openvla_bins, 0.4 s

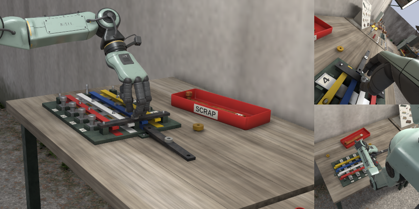R -63 12 1451, 0 96 27, 53 23 -82, 32, tips 19 31 149, 31 81 150, 8 81 150, -13 49 79. Base. Camera 501, 1 -95 -30

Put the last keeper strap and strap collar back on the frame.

138 106 110 130 90 119 70 128 128 128 128 128 128 128 128 128 128 128 128 128 128 128
